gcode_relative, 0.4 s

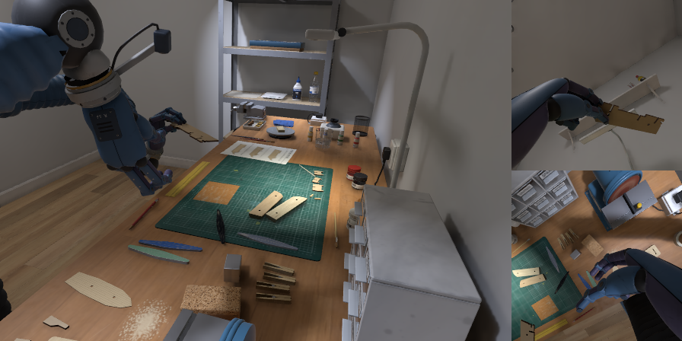R 776 86 303, -7 84 -54, 31 -50 -81, 56, tips 15 5 143, 23 76 142, 6 76 142, -9 32 71. L 627 436 243, 94 -19 29, 29 -6 -96, 0, tips 15 -37 144, 23 -52 142, 6 -51 142, -9 -36 58. Camera 1059 -362 499, -23 89 -40, 96 27 4

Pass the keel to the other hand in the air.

T1 G91 G1 X-0.1 Y27.9 Z-6.5 A7.1 B7.0 C-10.3 S40.6
T1 M100 (thumb) -0.5 6.7 0.5
T1 M100 (index) 0.0 -5.8 0.0
T1 M100 (middle) 0.2 -5.9 0.0
T2 G91 G1 X29.4 Y-84.4 Z23.2 A-0.1 B0.2 C-4.9 S0.0
